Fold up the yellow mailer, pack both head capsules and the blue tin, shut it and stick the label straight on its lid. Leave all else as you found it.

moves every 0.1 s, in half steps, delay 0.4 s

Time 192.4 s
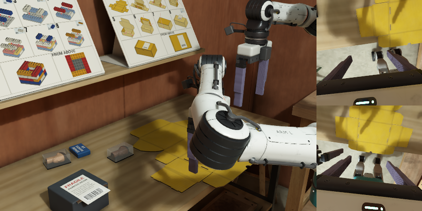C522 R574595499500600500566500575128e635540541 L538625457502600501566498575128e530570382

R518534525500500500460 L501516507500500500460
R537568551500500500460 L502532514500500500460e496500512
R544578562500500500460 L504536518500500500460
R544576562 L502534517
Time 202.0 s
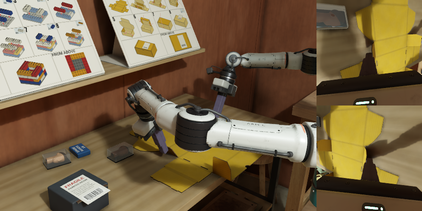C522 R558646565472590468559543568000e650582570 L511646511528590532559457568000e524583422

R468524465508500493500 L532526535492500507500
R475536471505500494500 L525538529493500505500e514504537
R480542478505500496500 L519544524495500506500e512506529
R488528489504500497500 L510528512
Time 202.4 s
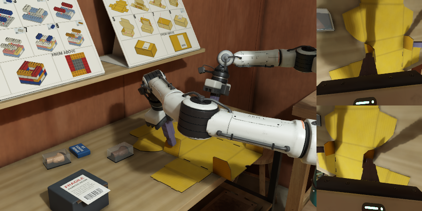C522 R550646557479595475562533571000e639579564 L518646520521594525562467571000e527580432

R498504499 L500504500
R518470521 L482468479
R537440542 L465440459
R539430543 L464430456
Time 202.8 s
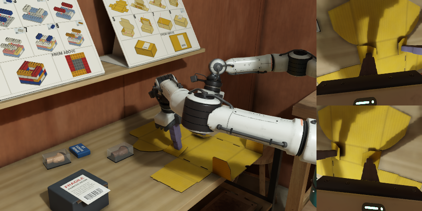C522 R546653552482596479563527572000e633582560 L522654525518596521563473572000e529582438

R537438537 L473436465
R551462540505500496500e538470518 L507450483502500496500
R570488548509500491500 L545468501506500492500e496484478
R585506549510500489500 L575488512510500489500e494496472
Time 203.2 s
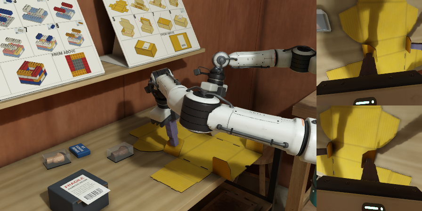C522 R551645558482596479563528572000e637579562 L517645519518596521563472572000e528579434

R592516544513500489500 L588508517513500489500e493506471
R590524531513500489500 L588520517513500489500
R581528513510498489540 L580528511511500488500
R568534486503494486540 L572544504510500489500
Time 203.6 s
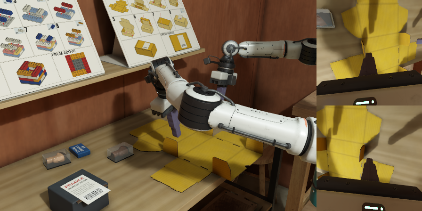C522 R567639569486598485564520574000e650572569 L524635517522594526562466571000e526574426

R554536465498492483540 L566556503509500491500
R538532457497492485540 L550552499508500493500
R527526462497492489540 L535540498505500494500
R515514476497494494540 L519522499
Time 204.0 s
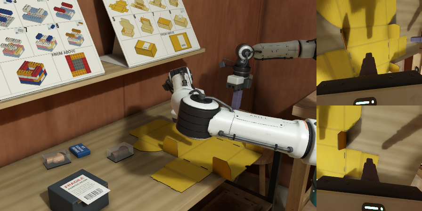C522 R585645572495600491564510576000e663572573 L543642520529589534559455567000e525579422

R504504493497498496540
R498500499498500499540
R498500499500500500521
R500500500
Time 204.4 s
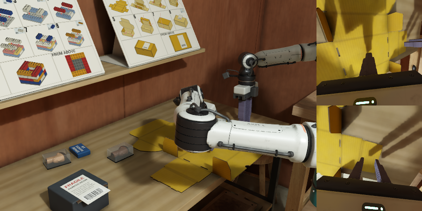C522 R591650564504599490561506579059e663573573 L551651519533587538556450566000e524584420

hold
hold
R497522496 L500522500
R495540493 L500542500
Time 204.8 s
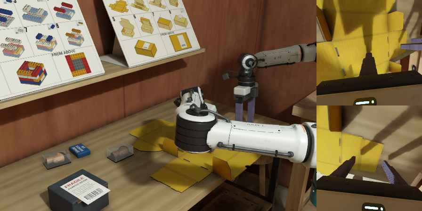C522 R591650564504599489560506579100e662573573 L551651519533587538557450566000e524584420

R496532495e489506499 L498532499e502508501
R496510498
R489508490
R482508482
R482508482
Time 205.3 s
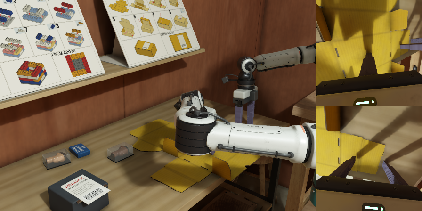C522 R590655563504599489560506579100e661575573 L551655520533586538557450565000e524586420

R489504490497500505500
R493494492507498517500
R491482491517498532500
R490474493515506544500
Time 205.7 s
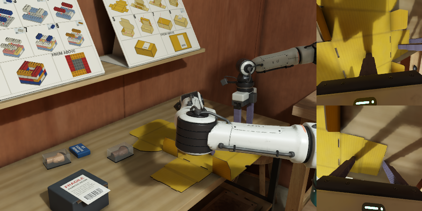C522 R589655562505599491561504579101e659574572 L551655520533586538557449565000e524586420

R489472494499510554500
R493468496463510553500 L502518501
R496462500431510550500
R496464507415510541500
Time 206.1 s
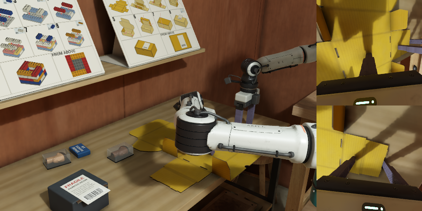C522 R589654561494600500560504580101e665572574 L551655519533586538557449565000e524585420

R493468512413506533500
R485476510416504526500e492552503
R477486501420504519500
R463492480443502513500
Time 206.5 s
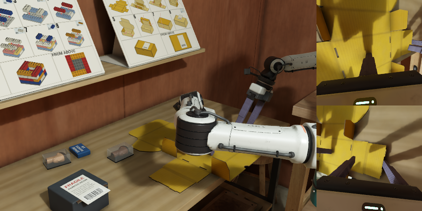C522 R588647561457588480559544568101e691580576 L551655519533586538557450565000e524585420

R454498458476500508500
R453498448503500499500
R455498447518498491500
R464490456531494485500
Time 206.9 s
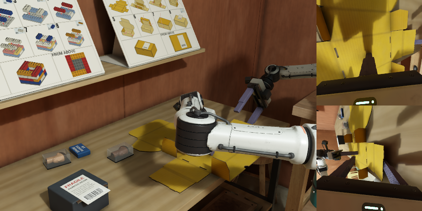C522 R585642562441546434548586518100e689596576 L551655519533587538557450565000e524586419

R474480464543492478500
R476476465546490477500e449412498
R470478459542490477500e430412491
R465486455539490478500e419424482
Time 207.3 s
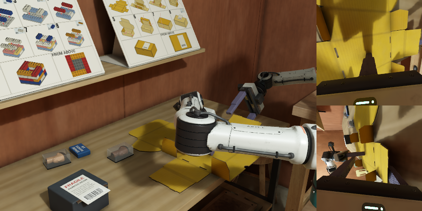C522 R575641551444550434549584522100e683592577 L551655519533587538557450565000e524586420

R461496450536490478500
R459506449533490481500
R461514450527490483500
R473514465517494489500
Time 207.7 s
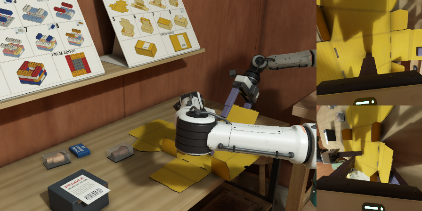C522 R570636543457575450558565548100e673577576 L551655519533587538557450565000e524585420

hold
R517498527491502504500
R548490564480506512500
R566484585474508516500e622538544
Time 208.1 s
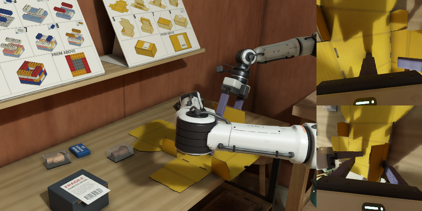C522 R562637532473591470562541567100e653565568 L551655519533587538557450565000e524585420

R572478590474508516500e619538531
R565474579481506510500e595528516
R552470561
R531476536
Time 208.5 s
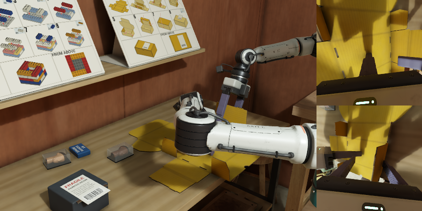C522 R566636537471590467562544565100e659568571 L551655519533586538557450565000e524585420

R510490515
hold
hold
hold
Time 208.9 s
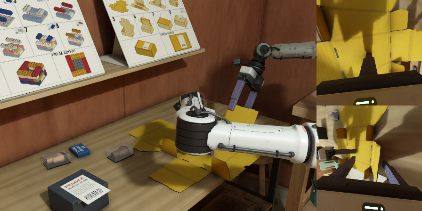C522 R580630554462581456560558555100e680573575 L551655519533586538557450565000e524585420

hold
R498504504
hold
R496502503
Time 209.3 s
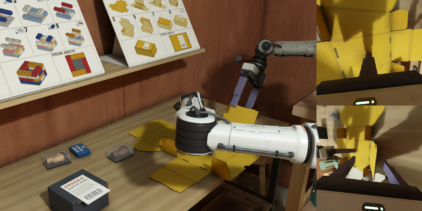C522 R581629555462582457560557556100e681573575 L551655519533586538557450565000e524585420

hold
R499502502
R499500502 L502516501
R503466504507498495500 L497494496497502501500
R504418505519494490500 L488464489495502504500
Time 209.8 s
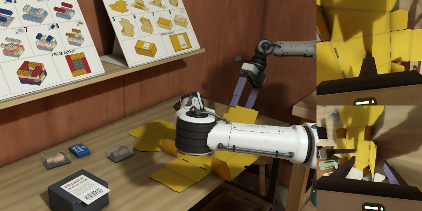C522 R581629556462582457560557556100e681573575 L551655519533586538557450565000e524585420

R483426476519494490500e461444484 L467448469493502510500
R450472435511494497460e440460484 L448458443487500511500
R430516418504492502460e432484487 L433476426485500512500
R424536417498494504460e433502490 L422486416484500514540
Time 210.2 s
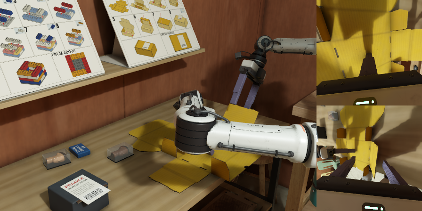C522 R581624557465585460561553559100e680571575 L550653519533587536557451566000e524585420

R430558423495498506460e440520493 L423490414482502513540
R440582430491500509460e447534497 L428496417480504512540
R449598442495500506460 L431512421475506514540
R457602453500500500466 L434524427470510514540
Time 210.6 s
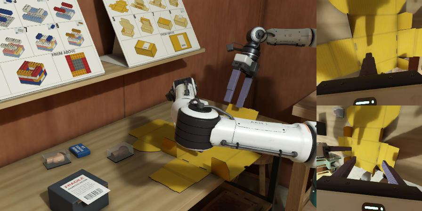C522 R570619543469588464559547566084e668563571 L538645505524593528561463570000e524579413

R468594465503502499500 L447530438472510510540e501496512
R479574480503502499500 L462528453478506507540e501494512
R491544491 L480516474486504504536
L493506492
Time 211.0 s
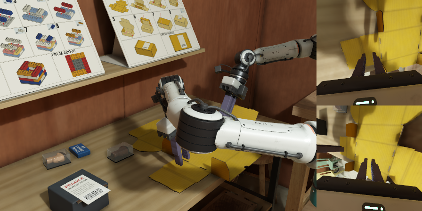C522 R558637528466586461556552564004e655568570 L522646487516598511567481572036e524576405

R500502500 L498502499499500502500
L500500500
hold
hold
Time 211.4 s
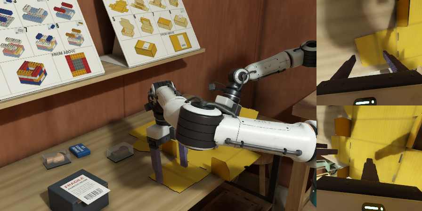C522 R554651524467587462558550565000e647575568 L515650478512599497571493570100e524575407

hold
R503498499
hold
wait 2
R500524500 L504522502
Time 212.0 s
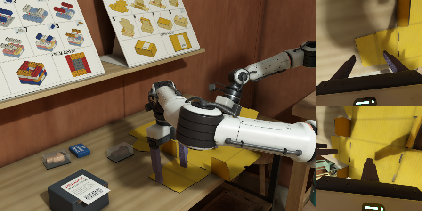C522 R554651524467587462557550565000e647575568 L515650478511599497571494571100e524575407

R501544498 L506542505
R501536498 L506532505
L503510504
L510508512
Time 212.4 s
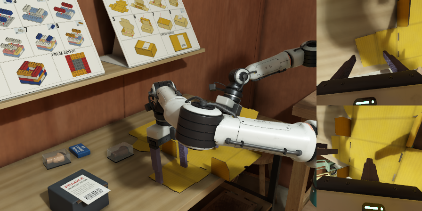C522 R554651524467586462557550565000e647575568 L515651478511599497571494571100e524575407

L518508518
L518506518502502496500
L509504509505502498500
L507492508516502508500
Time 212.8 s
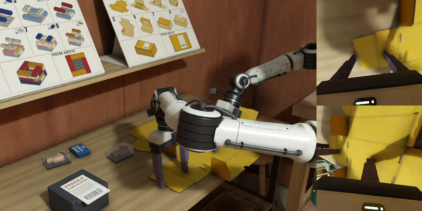C522 R554654524466586462557551565000e647577568 L516655479510599497570495571101e524577408

L507480508530500520500
L506472510544496519500
L505474512552490505500
L504470509557488469500e525530389
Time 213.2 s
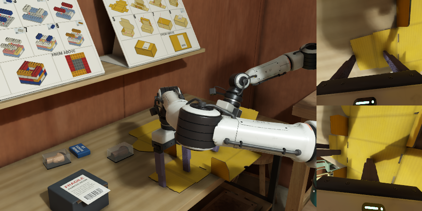C522 R554654524466586462557551565000e647577568 L517655480505600499571497570102e524577407

L501462507559490436500e527540406
L493462505552492419500e514552451
L486466506541494413500
L488476514535496417500
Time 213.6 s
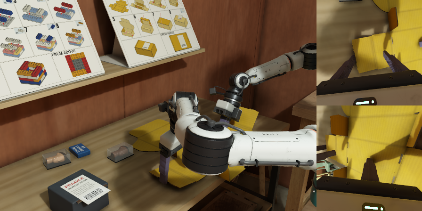C522 R554654524466586462557551565000e647577568 L518650481497596529568480571102e526578390

L496486525528496425500
L518496539518498448500e494560542
L537500551508500480500e500546522
L547500552498500504500e501520507
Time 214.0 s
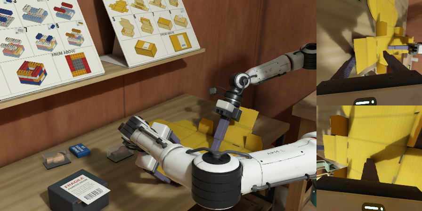C522 R554654524466586462557550565000e647577568 L516643482545565561533424557100e529588379

L545496548488502519500
L539488538480504530500
L534480529474508541500
L534478529473510542500
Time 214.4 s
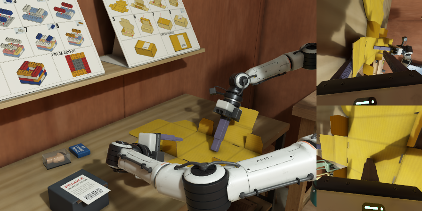C522 R554654524466586462557550565000e647577568 L523642492560543567509413548100e527600388

L538480536472510540500
L541486542474510536500
L546494547476510533500
L546506547476510528500e501454589
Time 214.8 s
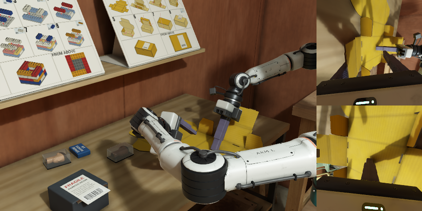C522 R554654524466586463557550565000e647577568 L530638498550566556532426560100e525594391

L543516543478510525500
L528514528487506516500
L507506508
L473496474507498490500
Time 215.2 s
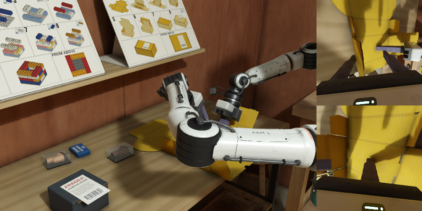C522 R554654524466586463557550565000e647577568 L540636508532587537554451569100e523584406

L441488444516494479500
L423484423520492474500
L414480419519492476500e507524393
L404466438e506500449
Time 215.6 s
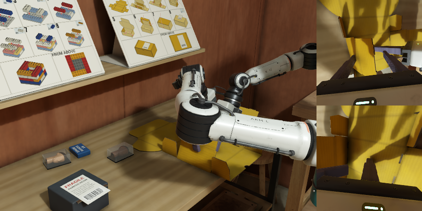C522 R554654524466586462557551565000e647577568 L542637510526592530559461570100e524579415

R498518495e493502496 L393454467498500499500e500482509
R493504487 L401460516484506517500
R483486477 L419476564474510532460
R463484458495500504500 L447496596476508546460
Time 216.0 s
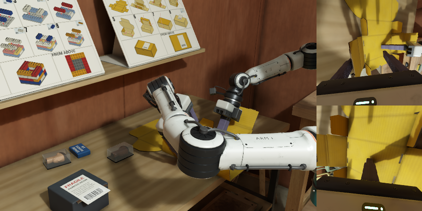C522 R554654524466586463557550565000e647577568 L527633495537583542549444567100e524584397

R447488443490500511500 L472514609485502555460
R458512451492500507500 L487540606494498551460e521480581
R477530474 L492564597498498538460
R492526494 L492568575500498522460
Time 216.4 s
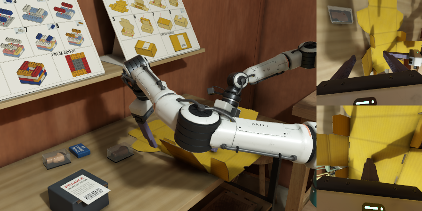C522 R551653520467586462557551565000e645575567 L507625501526591531559460570100e524578411

L493562548499498511460
R500518500 L491542525498500504460
L495518509499500502460
L498502504502500501478
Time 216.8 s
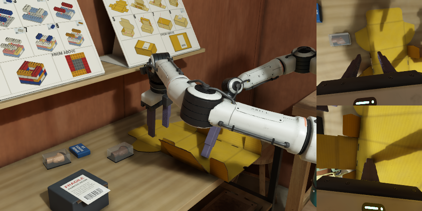C522 R544654512463583458555556562000e638579563 L504637524495597525568485572060e529576435

hold
L499502502500500500500
hold
hold
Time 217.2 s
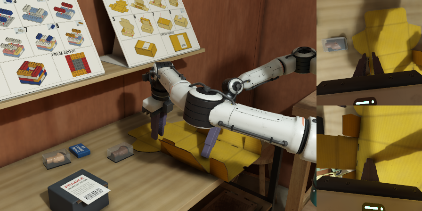C522 R544654512463583458555556562000e638580563 L503642527493597524568487572020e530578439

hold
hold
hold
L496504503
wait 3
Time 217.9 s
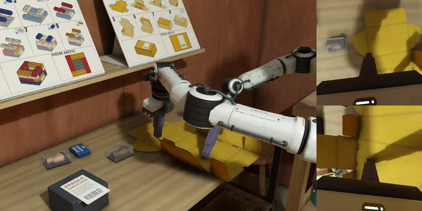C522 R544654512463583458555556562000e638580563 L503642527493597525568486572000e530578439

L492504498
R500520500 L487508495
R500526500 L493530492
R500532500 L505548491
R500532500 L511534488
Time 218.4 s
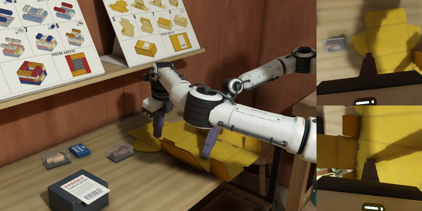C522 R544654512463583458555556562000e638580563 L502642527493597525568486572000e530579439

L512508486502500501500e491490475
L511486488e493482474
L515474485502500501500
L524464476503500504500
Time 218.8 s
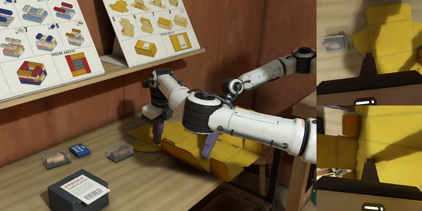C522 R544655512462582458554557562000e638580564 L503649525493597525568486572000e528582436

L535458468503502504500
L548468460501502503500
L555482456501500503500
L556504453502500501500e494488447
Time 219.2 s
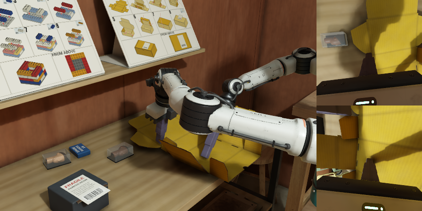C522 R544655512462582457554557562000e638580564 L505644522490596528568486572000e527579431

L556518453502502501500
L556534453500502500500
L548544460500500500500
L526538475498500499500
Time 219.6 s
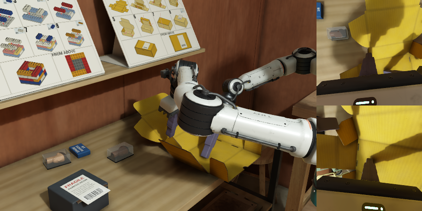C522 R544655512462582458554557562000e638580564 L515635515485593532569487571000e525574420

L501522494
L473500517496500495500
L451488537492500494500
L442494546493500492500
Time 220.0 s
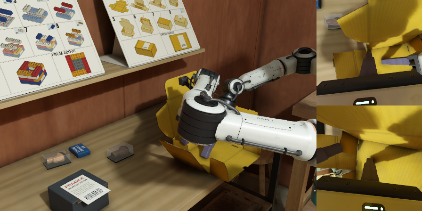C522 R544655512462582458554557562000e638580564 L527638506482592535570487570000e524573409

L440504545493500492500e506500553
L446502539494500495500e508496549
L460490529494496495540
L496476498493474483540
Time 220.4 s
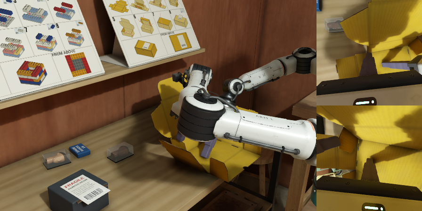C522 R544655512462582458554557562000e638580564 L519635512486594532569487571000e525573415

L536474467490452472540
L552484453492438473538
L556500453496432478500e498484465
L556506453497432480500e498484461
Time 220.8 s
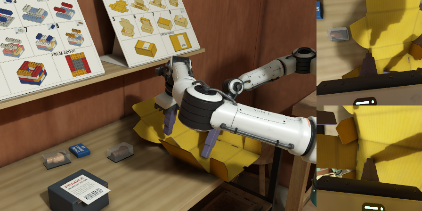C522 R544655512462582458554557562000e638580564 L512633517490596527566486574001e526572423

L555508452496432482500
L555510452496432482500
L556512450497432480540
L557510447499430481540
